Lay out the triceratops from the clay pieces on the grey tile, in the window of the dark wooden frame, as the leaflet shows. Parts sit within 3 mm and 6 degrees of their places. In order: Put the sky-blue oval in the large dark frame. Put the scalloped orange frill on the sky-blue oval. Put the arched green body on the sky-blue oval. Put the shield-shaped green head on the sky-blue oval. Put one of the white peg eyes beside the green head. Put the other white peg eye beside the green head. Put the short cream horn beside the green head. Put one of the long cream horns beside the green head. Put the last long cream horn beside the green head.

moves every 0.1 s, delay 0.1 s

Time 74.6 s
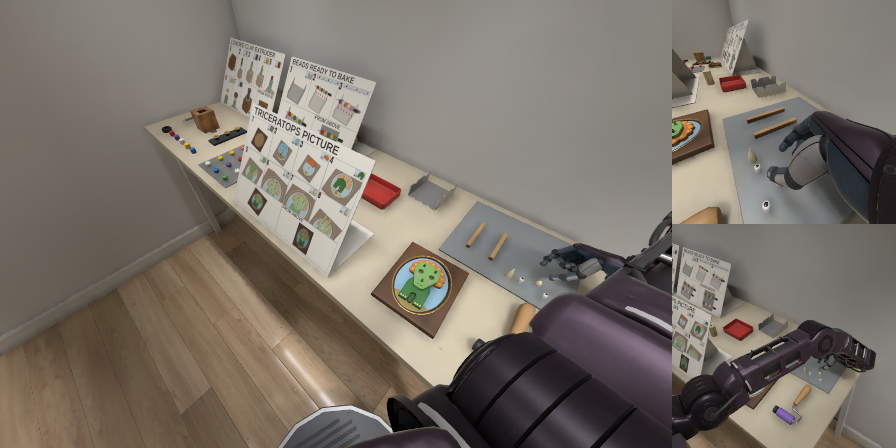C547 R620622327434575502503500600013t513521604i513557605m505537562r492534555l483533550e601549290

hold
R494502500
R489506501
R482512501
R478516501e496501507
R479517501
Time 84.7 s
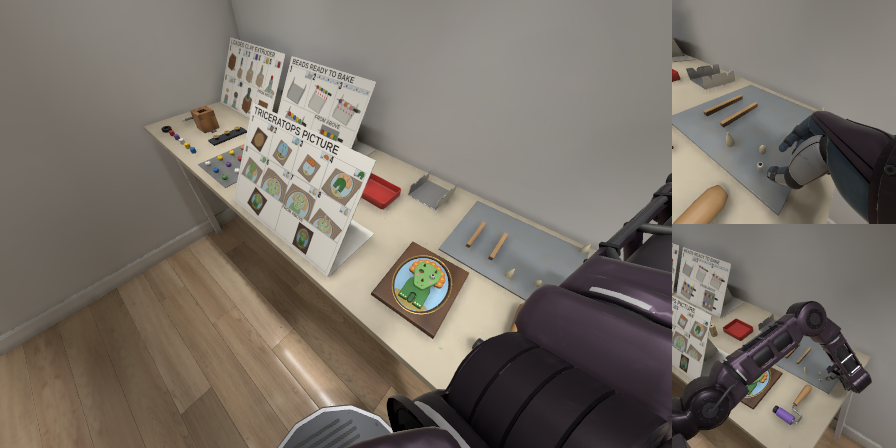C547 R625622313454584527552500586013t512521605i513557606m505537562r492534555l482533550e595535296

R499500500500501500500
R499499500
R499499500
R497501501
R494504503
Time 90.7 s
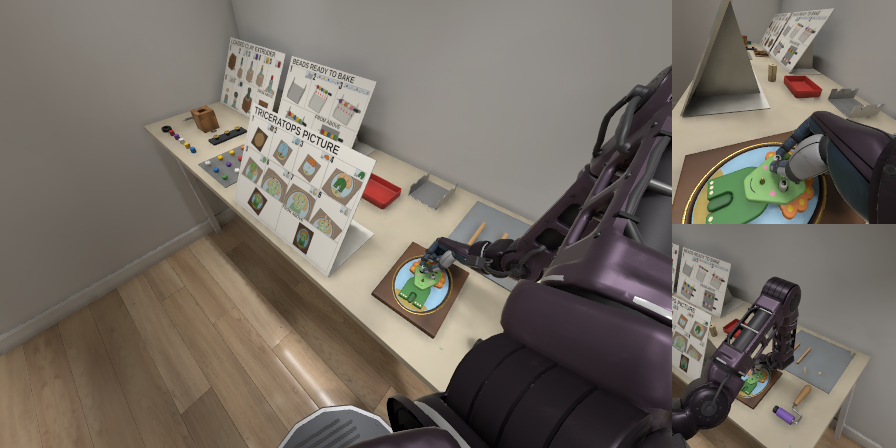C547 R552626333448585493486500599001t513529605i513548606m505537559r492535552l482533547e582525307

R499503499
R499502499
R499501499
hold
hold
Rt500503499i500497499
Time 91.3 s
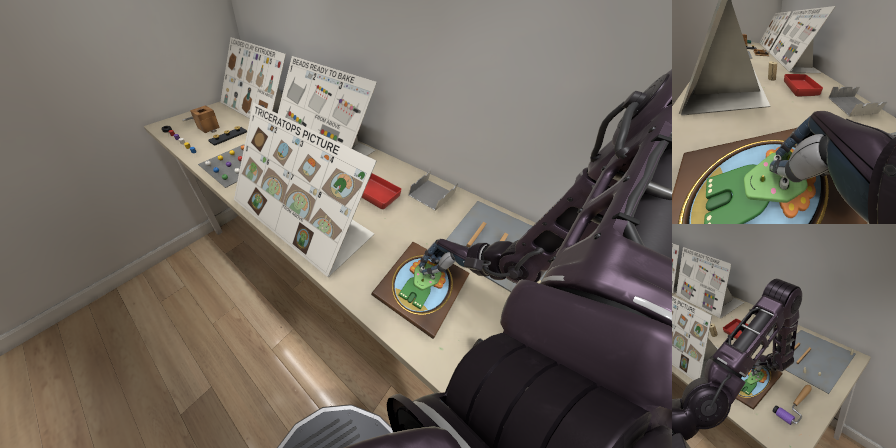C547 R552627333448585493486500599001t513529605i513548606m505537559r492535552l482533547e582526307

Rt500501500i500499500
Rt500499500i500501500
Rt500497500i500503500
Rt500495500i499505500
Rt500493499i499508499m500500502r500500501l500500501
Rt500496499i499506499r500500502
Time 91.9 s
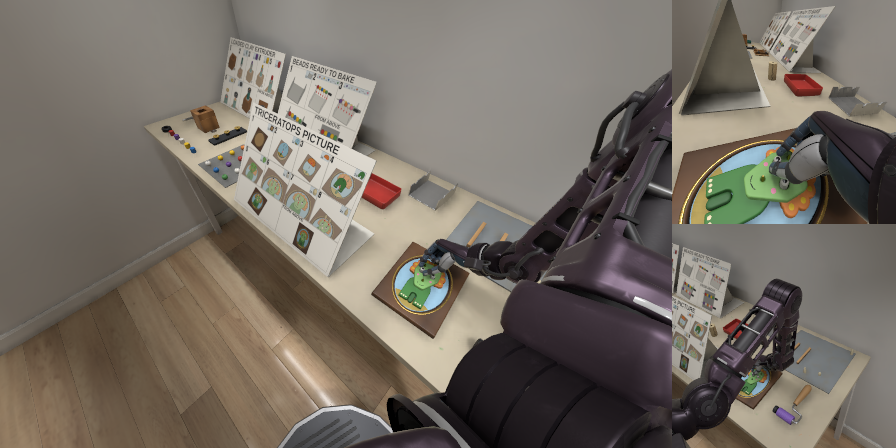C547 R552627333448585493486500599005t513526605i513551606m505537559r492535552l482533547e582526307

Rt500499500i500503500r500499502l500500501
Ri500501500m500500502r500500502l500500501
Rr500500501l501500502
Rr500500501
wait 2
R499495500
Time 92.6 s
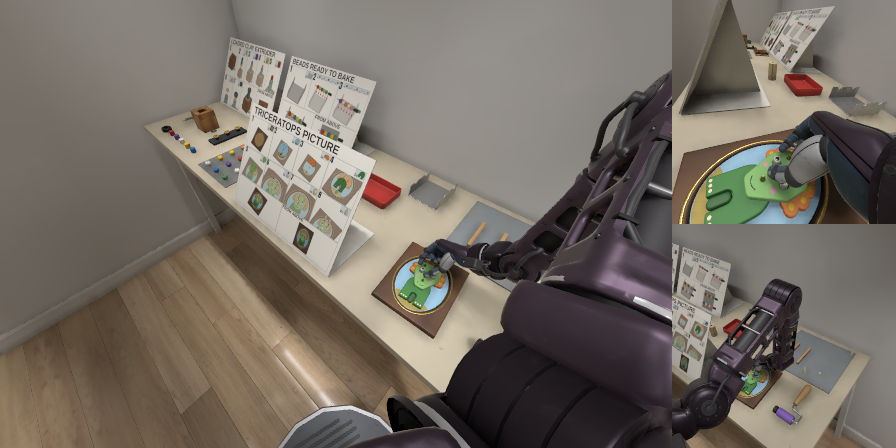C547 R552627333448585493486500599011t513523605i513556605m506537562r492534555l482533550e582526307

R500490499
R504484499500501500500
R510482498500503501500t500498500i500502500
R522484495500506502500
R534490493500509504500i500501500
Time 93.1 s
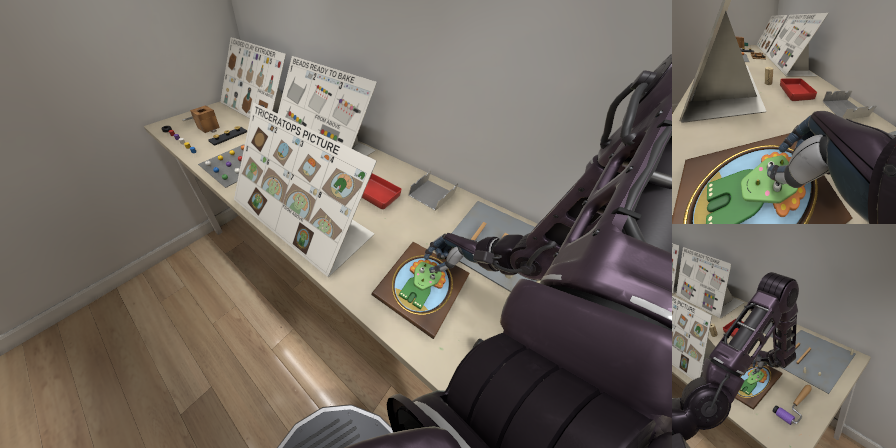C547 R555621332447585494488500599012t513522605i513557605m506537562r492534555l482533550e580521306

R546496491500511505500
R552501490500513505500
R554504489500514505500
R554504489500514505500
R555504489501514505500
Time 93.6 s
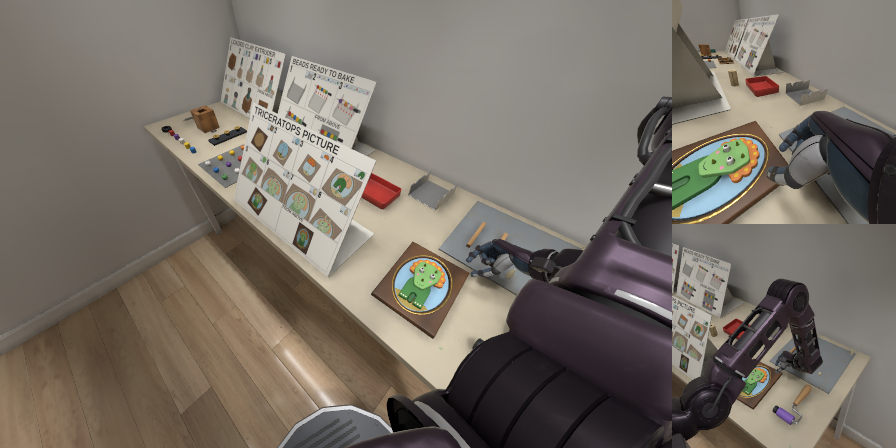C547 R582620328439579507512500599014t513521605i513558605m506537562r492534555l482533550e587525301

R554503490501514505500
R554504490501515505500
R554504490502515504500
R553504489502515504500
R553503490502514504500
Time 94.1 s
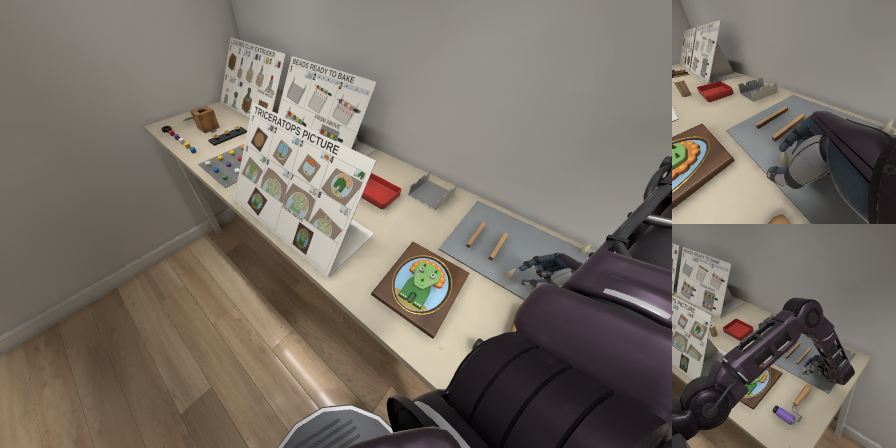C547 R610622323436573524536500593014t513521605i513558605m506537562r492534555l482533550e595536296

R550503490502513504500
R545503491503512503500
R532502494502510502500e512519484
R521501497502507501500e509513487
R509501500e504507493
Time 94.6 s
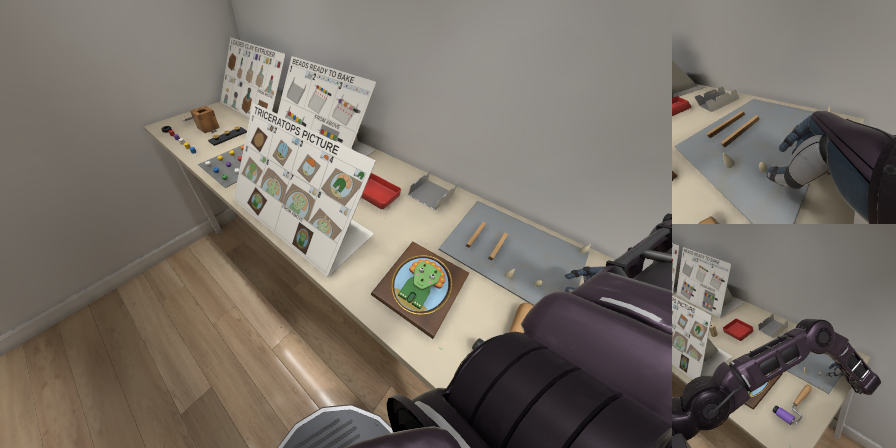C547 R629623320437569537551501586014t513521605i513558605m506537562r492534555l482533550e600547291

R502501499500502500500e502505498
Re501500498
hold
hold
hold
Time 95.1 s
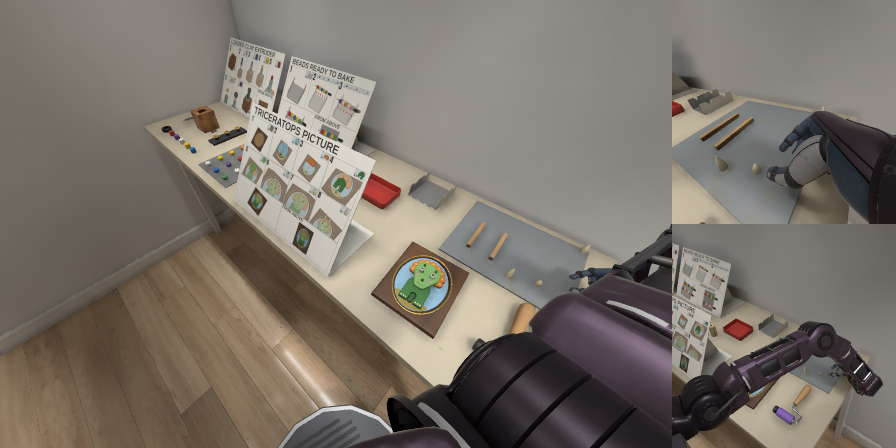C547 R630624319438568539553500585014t513521605i513558605m506537562r492534555l482533550e602547289

R495502503
R489506507e499503504
R482511511
R478515513
R479516512
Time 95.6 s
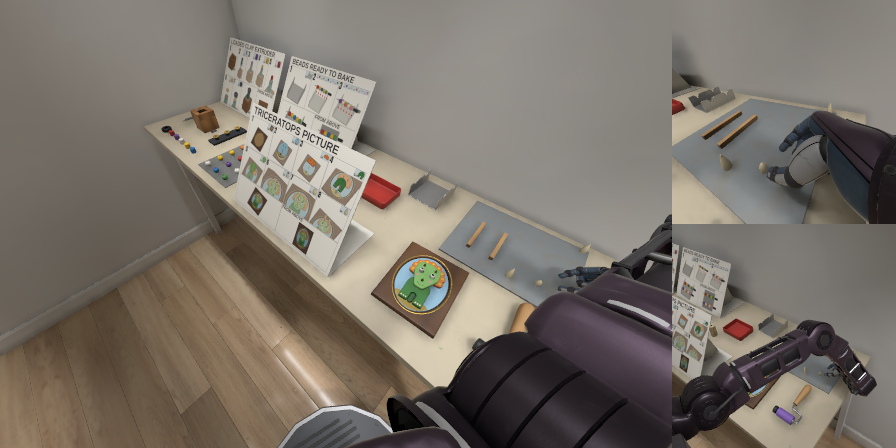C547 R624628323438568539553500585014t513521605i513558605m506537562r492534555l482533550e601547290

R484515508
R491512504
R496508502
R499504500
hold
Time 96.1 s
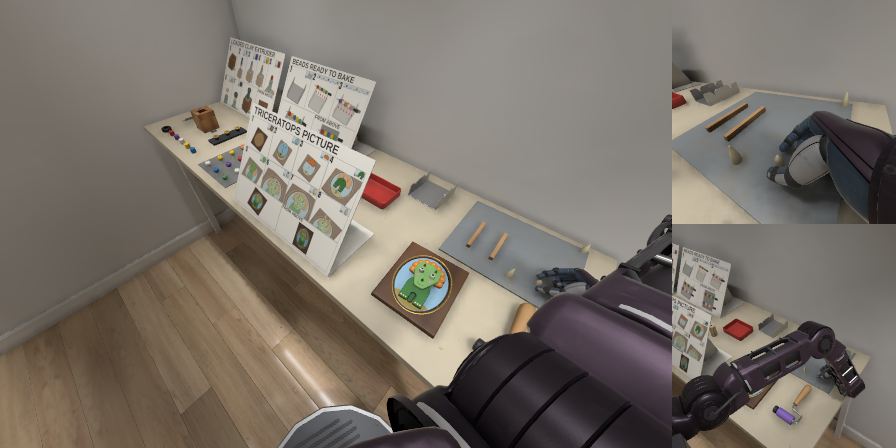C547 R620633326438568539553500585014t513521605i513558605m506537562r492534555l482533550e601549290

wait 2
Rt500507500i500495500
hold
Rt500506500i500495500
Rt500506499i500495500
Rt500506500i501495500
